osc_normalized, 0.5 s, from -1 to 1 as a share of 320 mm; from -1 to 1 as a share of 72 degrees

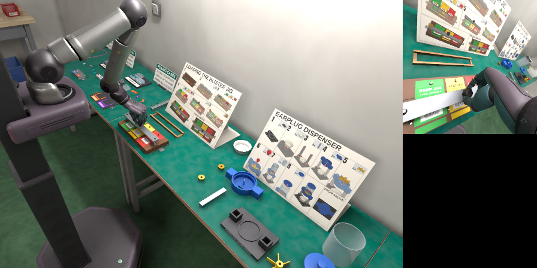R 399 41 888, 0 0 -100, 76 -64 0, 10, tips 15 30 124, 16 63 125, 7 45 62, -10 42 56, -22 41 51. Base. Camera -114 -956 1683, 54 57 -62, 76 -65 5

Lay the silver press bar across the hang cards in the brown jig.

[-0.003, 0.000, -0.022, 0.005, -0.004, -0.014, 1.00, 0.000, 0.000, 0.000, 0.000, 0.000, 0.000, 0.000, 0.000, 0.000, 0.000, 0.000, 0.000, 0.000, 0.000, 0.000, 0.000, 0.000, 0.000]
